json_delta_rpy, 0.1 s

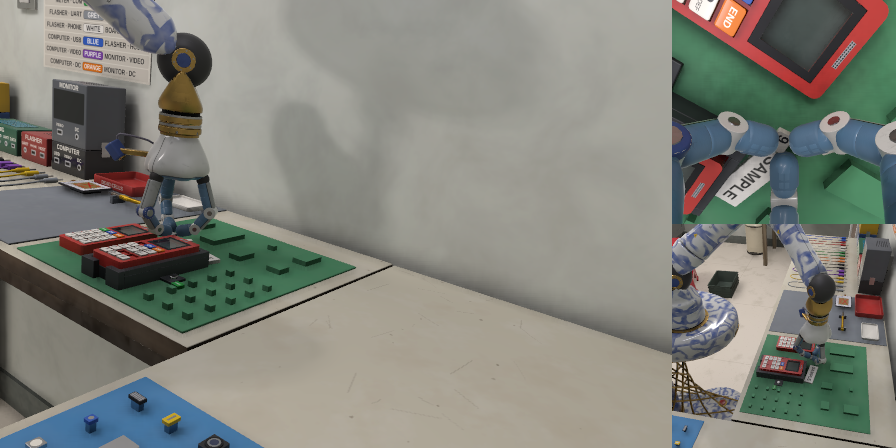R 506 -102 873, -1 0 -100, 100 -1 -1, 9, tips 0 -13 133, 11 6 133, -11 6 133. Base. Camera -83 -678 1122, 86 45 -24, 49 -86 13

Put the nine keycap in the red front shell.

{"arm": {"position": {"x": -15.1, "y": -7.0, "z": 8.4}, "rotation": {"roll": 0.0, "pitch": -0.1, "yaw": -0.7}, "grip": 0.00, "thumb": {"thumb_x": 0.0, "thumb_y": 1.0, "thumb_z": -0.7}, "index": {"index_x": -1.0, "index_y": -1.1, "index_z": -1.0}, "middle": {"middle_x": 1.0, "middle_y": -1.1, "middle_z": -1.0}}}
